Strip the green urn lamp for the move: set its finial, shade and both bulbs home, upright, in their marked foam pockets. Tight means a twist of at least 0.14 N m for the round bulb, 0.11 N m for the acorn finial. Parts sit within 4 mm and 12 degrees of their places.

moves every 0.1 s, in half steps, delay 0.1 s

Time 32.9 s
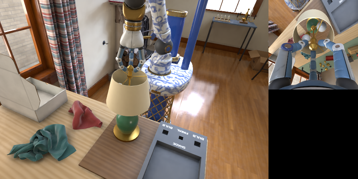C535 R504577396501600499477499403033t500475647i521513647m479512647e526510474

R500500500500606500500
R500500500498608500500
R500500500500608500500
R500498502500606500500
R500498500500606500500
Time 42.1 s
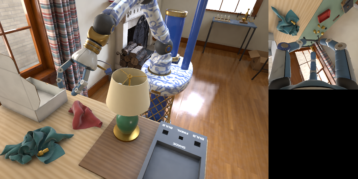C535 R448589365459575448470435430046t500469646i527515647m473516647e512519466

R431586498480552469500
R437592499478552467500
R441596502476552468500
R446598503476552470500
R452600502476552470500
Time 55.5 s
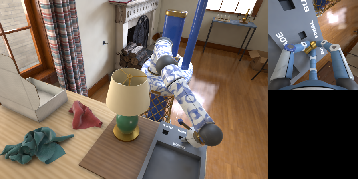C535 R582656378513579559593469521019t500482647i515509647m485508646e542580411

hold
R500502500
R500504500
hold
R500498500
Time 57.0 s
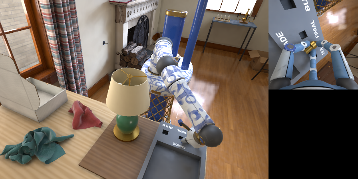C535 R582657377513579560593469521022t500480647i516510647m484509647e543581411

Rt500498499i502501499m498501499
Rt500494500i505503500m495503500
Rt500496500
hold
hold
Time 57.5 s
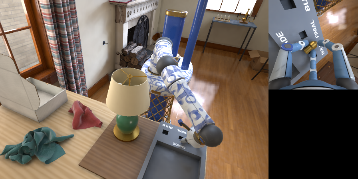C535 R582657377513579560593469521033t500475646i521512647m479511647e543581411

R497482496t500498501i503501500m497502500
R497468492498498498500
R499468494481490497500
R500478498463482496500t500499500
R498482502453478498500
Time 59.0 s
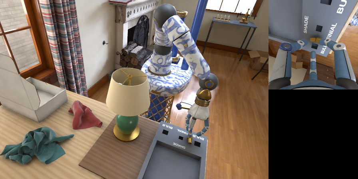C535 R582647379494595469563528572039t500473647i524513647m476514647e541529435

R505504515455476522500e547490502
R504508513455478522500
R508510511455478524500
R508510509456480526500
R508512509454482528500
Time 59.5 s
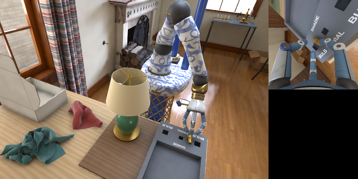C535 R582649382486573433537567564039t500473647i524513647m476514647e553534430

R506514509455482530500
R505516507457486532500
R503520506466490526500
R501520504475494521500
R498512502486498513500
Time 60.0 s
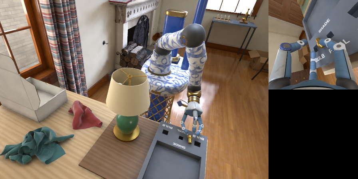C535 R583652383483540410510591539039t500473647i524513647m476514647e570554419

hold
R500500500498500500500
hold
hold
R496506499
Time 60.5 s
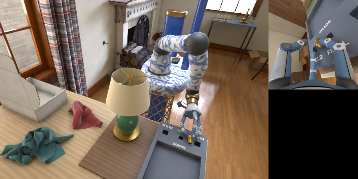C535 R583653383482536408507593535039t500473647i524513647m476514647e571556419

R491512495
R491514495
R495514497
R497514496
R497514496
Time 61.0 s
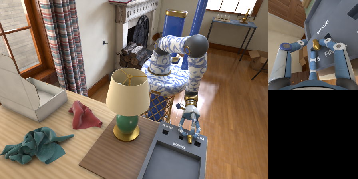C535 R581657382482536408507593535039t500473647i524513647m476514647e571559417

hold
R500504498
Ri500503500m500503500
Rm500504500
Rm500505500
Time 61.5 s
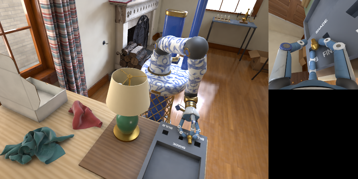C535 R581657382482536408507593535037t500473647i524511646m476511646e571560417

Rt500504499i497502500m503502500
R500502498t500506499i495500500m504501500
Rt500505500
R497502496500500502500t500504500i495500500m505500500
R498500498t500504500i495499500
Rt500505500i495499500m504500500
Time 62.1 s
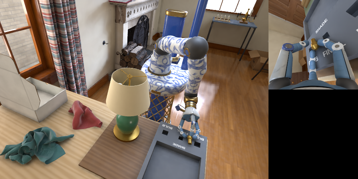C535 R581658382482536408506593535028t500479646i520510646m479509646e571560417

Rt500504500i495498500m505500500
Rt500504500i500501500m500502500
Rt500504500
R500500500500500502500t500504500
Rt500504500
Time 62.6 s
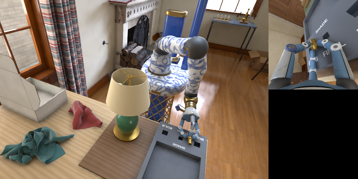C535 R581658382482536408506593535023t500486646i519510647m480509646e571560417

Rt500504500
Rt500500499i498499499m501502500
Rt500503498i493496497m507498498
Rt500507496i488493494m512495495
Rt500510495i486492493m514494493
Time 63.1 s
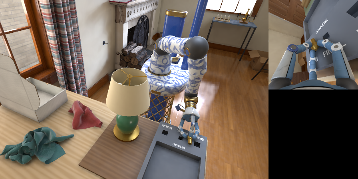C535 R581658382481536409505593536019t500488646i518510646m481509646e572560417

Rm513495494
R500498500
R500490498
R500480500
R500484500e488488502
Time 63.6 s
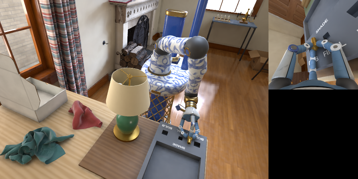C535 R581656382481536409505593536015t500491645i516509646m483508645e571558418

R500494500e494498499
Re500502500
hold
Rt500506497i489494495m509496496
R498506500t500504498i491496496m508497497
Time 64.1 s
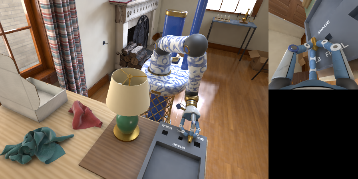C535 R581655382481536409505593536015t500491645i516509646m483508645e570557418

R500512500t500503499i492496497m506497498
R500512500t500502499i493497497m505498498
Ri494497498
R500502500t500502499i495498498m505499498
Rt500501499m504499498
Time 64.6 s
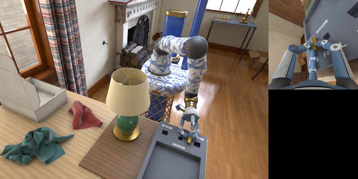C535 R581657382481536409505593536015t500491645i516509646m483508645e571559417

hold
Ri496498498
Rt500501500i497499499m503499499
Ri499500500m501500500
Rt500499500i500501500m499500500
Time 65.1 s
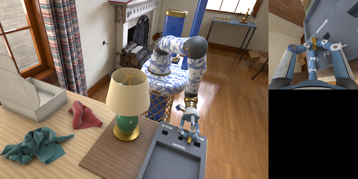C535 R581657382481536409505593536016t500490645i516509646m482508645e571560417

Ri501501500m499501500
R500500500500500502500t500498500i502501500m498501500
Rt500497500i502501500m498502500
Rt500492500i505503500m495504500
Rt500488501i506504500m495505501
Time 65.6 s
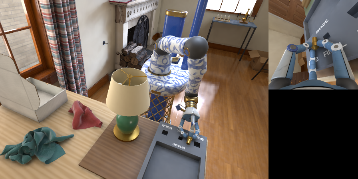C535 R581657382481536409504593536022t500487645i519510646m480509645e571560417

Rt500489501i504502500
Ri501501500m497504501
Rm497504501
Rt500497500i501501500m495506501
R502496500500506500500m494507501
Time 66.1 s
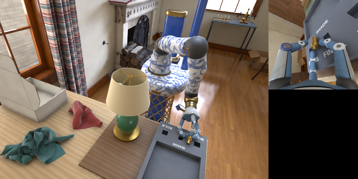C535 R581657382481536409505593536036t500474646i523513646m477511646e571559417

R502494498502514498500m494507502
R501494496502522498500m495506501
R501496494502526498500m496504501
R503500491500528500500
R503502493498526500500
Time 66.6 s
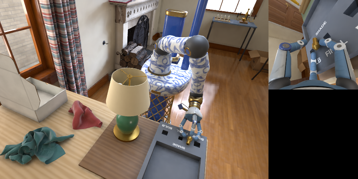C535 R581656381467537413512593535043t500473646i524514646m471518647e573559418

R501506494498520500500m501500500
R499508492498514500500
R499508494m502500500
R497504496500504500500
hold
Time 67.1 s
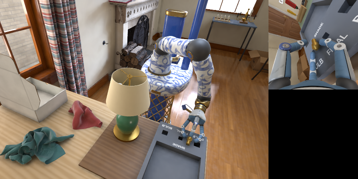C535 R581657380455536418517593532041t500473646i524513646m473513647e574562417

Rm501504501
Rt500502500i498500500m504502500
R500500498t500501500m503501499
R500496498t500504499i495498499m507498498
R497496494t500504499i495497498m507498498
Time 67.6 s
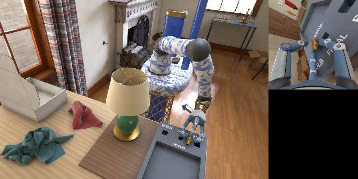C535 R581657379455537419518593532034t500475646i521512646m477513646e574562417

R495498493
R495502495t500502499i497498499m503498499
Rt500497501i503502502m498501502
R500502498i504503502
Ri505503502m498502502
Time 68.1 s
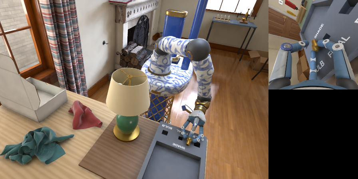C535 R580657378455536419517593532033t500475646i521512646m478512646e574562417

R500500500i502501501
Rm500501500e493504497
hold
hold
R500500498t500502501i497498500m503499500
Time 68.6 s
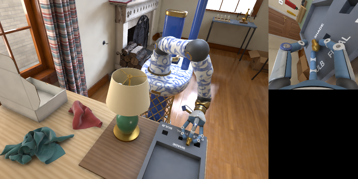C535 R580657378455536419517593532036t500474646i523513647m478513647e573562417

Rt500504500i495497500m505498500
Rt500505500i495497500m504497500
R498500500500498502500t500506500i495497500m505497500
Rt500502499i496498498m503498498
Rt500504498i491496496m508496496
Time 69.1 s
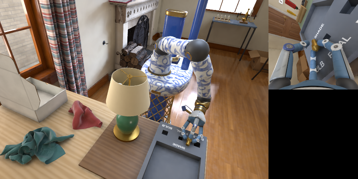C535 R580657378455536418516593532025t500481646i519510647m481510647e573562417

Rt500507496i486493493m513493493
Rt500509496i484492492m516492492
Ri484493492
hold
Ri484495492
hold
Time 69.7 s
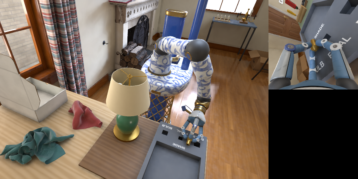C535 R580657378455536418516593532018t500487643i517506646m482506645e573562417

R500498500502500500500
R498488500508498499500
R496480501516496497500m516496492
R492478501524492496500i484496492
R492480499530490495500
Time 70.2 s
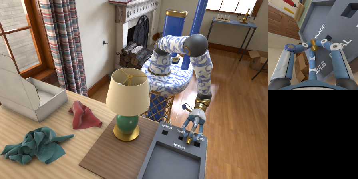C535 R580654378459546421517589543018t500487643i517506646m482506645e568554419

R490482500531490492500m516496493
R488486502533490492500
R489488504533490492500
R489488504531488492500e446452530
R488488502532488494500e448458529
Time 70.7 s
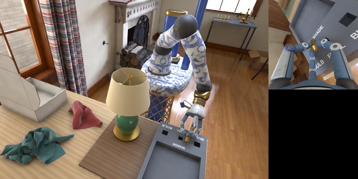C535 R578651379470569434516571568018t500487643i517506646m482506645e554539426

R486490502533490494500
R489492504533490492500
R489492504533490492500
R488494502533490492500
R488496502533490494500
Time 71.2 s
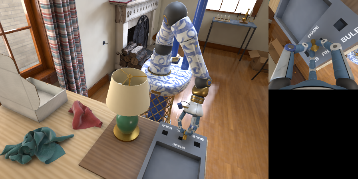C535 R575650381481587456512547587018t500487643i517506646m482506645e544530433

R488498502533488494500
R488498502531488492500
R488500500531488492500
R490500500533488492500i484497492
R491502497533488492500
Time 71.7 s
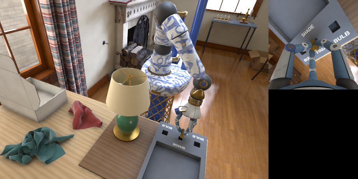C535 R573649381490598481505519598018t500487643i517506645m482506645e533534433

R493502497533490494500
R493504497533490494500
R495504495533488492500
R494504491531488492500i484497493
R496504490529490493500m517497492
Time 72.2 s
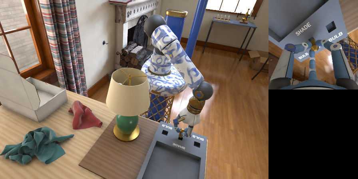C535 R571650380497599510494490599018t500487643i517506645m482506645e525547426

R499504494520494497500
hold
hold
hold
hold
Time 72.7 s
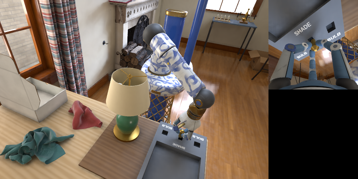C535 R571650380498598519491481598018t500487643i517506645m482506645e526551423

R502502500
R504504497
R504504497
R504504497
R504506499
R502506500e495510497
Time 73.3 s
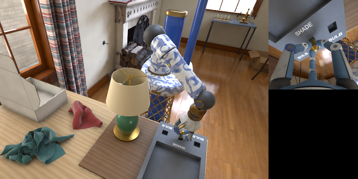C535 R572652379498598519491481598018t500487643i517506645m482506645e527553422

R500506500
hold
R500504500
R500504500
R500504500
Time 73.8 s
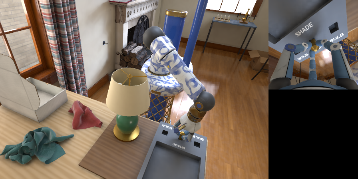C535 R572653379498598519491481598018t500487643i517506645m482506645e526554422

R500504500
R500506500
R500508500
R500510500
R500510500i483498493
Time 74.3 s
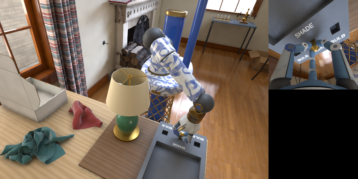C535 R572655379498598519491481598018t500487643i517506645m482506645e526555421

R500510500
R500510500
R500508502
R500508502
hold
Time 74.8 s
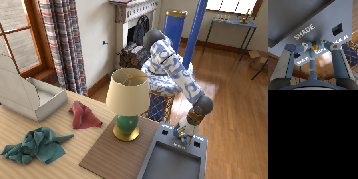C535 R572658379498598519491481598018t500487643i517507646m482506645e526557420

hold
R500500500i483497492
hold
Rm517497492
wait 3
R500498500t500501500i491498497m509499497
Rt500499500i499500500m501500500
R500496500500498500500i501501500m499500500
R500494500t500498500i501501500m499501500
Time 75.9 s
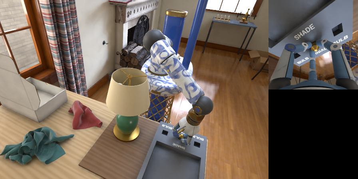C535 R572658379498598519491481598020t500486643i519507646m481507646e526556421

R500484500t500498500i501501499m499501499
R500470500498502500500t500497500i502501499m498502499
R497452505488510500500t500489502i507506500m493506500
R493436507477518498500t500482503i511509501m488509501
R486428511469526497500t500478503i515511501m485511502
